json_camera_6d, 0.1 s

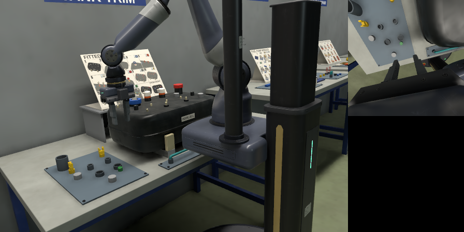R -187 13 959, 7 96 27, 74 -24 63, 40. Base. Camera 447, -7 -96 -26
{"arm": {"position": [-0.187, 0.013, 0.959], "rotation": [-0.672, -0.154, 0.724, 0.737, -0.236, 0.634], "gripper": 0.040}, "base": [0.000, 0.000, 0.000]}

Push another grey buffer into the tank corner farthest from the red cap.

{"arm": {"position": [-0.204, 0.056, 0.931], "rotation": [-0.672, -0.152, 0.725, 0.737, -0.228, 0.636], "gripper": 0.040}, "base": [0.000, 0.000, 0.000]}
